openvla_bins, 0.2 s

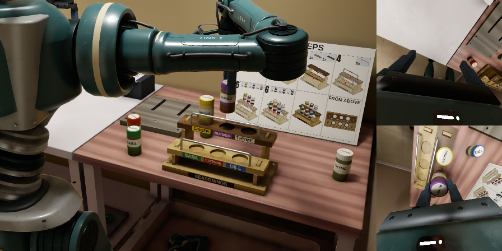R 105 -100 1093, -2 89 45, -10 -45 89, 39. L -402 -289 1291, -2 89 45, 99 9 -14, 110. Base. Camera 1446, 2 -89 -45

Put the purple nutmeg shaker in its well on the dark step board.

129 136 130 128 127 127 79 128 128 128 128 128 128 255 128 128 128
